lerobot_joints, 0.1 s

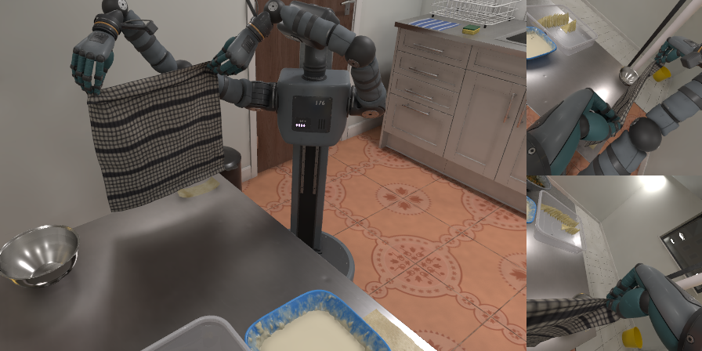R joints 125 50 -33 36 44 -100 -40, 458 -518 454, 30 -21 -93, 95 16 27, 0, tips 14 39 125, 19 51 126, 4 51 126, -12 47 122, -28 50 109. L joints 140 -10 -66 80 99 -73 138, 230 -286 453, -18 -83 -53, -94 -2 35, 0, tips 13 -44 124, 17 -56 127, 4 -53 127, -13 -47 122, -28 -49 109. Torso joints 560. Camera 1356 23 832, -83 -12 -55, -14 99 -1
{"right_j1.pos": 124.6, "right_j2.pos": 49.7, "right_j3.pos": -32.9, "right_j4.pos": 36.0, "right_j5.pos": 44.0, "right_j6.pos": -99.9, "right_j7.pos": -40.4, "right_grip.pos": 0, "right_thumb_x.pos": 13.9, "right_thumb_y.pos": 38.8, "right_thumb_z.pos": 125.1, "right_index_x.pos": 19.4, "right_index_y.pos": 50.9, "right_index_z.pos": 125.7, "right_middle_x.pos": 3.8, "right_middle_y.pos": 50.8, "right_middle_z.pos": 125.6, "right_ring_x.pos": -12.4, "right_ring_y.pos": 46.7, "right_ring_z.pos": 121.8, "right_little_x.pos": -27.9, "right_little_y.pos": 49.5, "right_little_z.pos": 109.1, "left_j1.pos": 140.0, "left_j2.pos": -10.2, "left_j3.pos": -65.8, "left_j4.pos": 79.7, "left_j5.pos": 99.3, "left_j6.pos": -72.6, "left_j7.pos": 138.5, "left_grip.pos": 0, "left_thumb_x.pos": 12.7, "left_thumb_y.pos": -44.4, "left_thumb_z.pos": 124.0, "left_index_x.pos": 17.4, "left_index_y.pos": -56.1, "left_index_z.pos": 126.9, "left_middle_x.pos": 3.7, "left_middle_y.pos": -52.9, "left_middle_z.pos": 126.8, "left_ring_x.pos": -12.7, "left_ring_y.pos": -47.3, "left_ring_z.pos": 121.7, "left_little_x.pos": -28.0, "left_little_y.pos": -48.7, "left_little_z.pos": 109.4, "t1.pos": 559.8}

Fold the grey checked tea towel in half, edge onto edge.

{"right_j1.pos": 124.4, "right_j2.pos": 49.8, "right_j3.pos": -32.8, "right_j4.pos": 36.0, "right_j5.pos": 44.0, "right_j6.pos": -99.7, "right_j7.pos": -40.5, "right_grip.pos": 0, "right_thumb_x.pos": 17.9, "right_thumb_y.pos": 65.2, "right_thumb_z.pos": 114.2, "right_index_x.pos": 19.3, "right_index_y.pos": 35.6, "right_index_z.pos": 119.8, "right_middle_x.pos": 4.6, "right_middle_y.pos": 43.0, "right_middle_z.pos": 121.7, "right_ring_x.pos": -12.4, "right_ring_y.pos": 46.7, "right_ring_z.pos": 121.8, "right_little_x.pos": -27.9, "right_little_y.pos": 49.5, "right_little_z.pos": 109.1, "left_j1.pos": 139.9, "left_j2.pos": -9.8, "left_j3.pos": -65.8, "left_j4.pos": 80.1, "left_j5.pos": 99.2, "left_j6.pos": -72.5, "left_j7.pos": 138.5, "left_grip.pos": 0, "left_thumb_x.pos": 18.2, "left_thumb_y.pos": -67.1, "left_thumb_z.pos": 113.5, "left_index_x.pos": 19.6, "left_index_y.pos": -36.3, "left_index_z.pos": 119.3, "left_middle_x.pos": 4.8, "left_middle_y.pos": -43.7, "left_middle_z.pos": 121.8, "left_ring_x.pos": -12.7, "left_ring_y.pos": -47.3, "left_ring_z.pos": 121.7, "left_little_x.pos": -27.9, "left_little_y.pos": -48.7, "left_little_z.pos": 109.4, "t1.pos": 559.9}
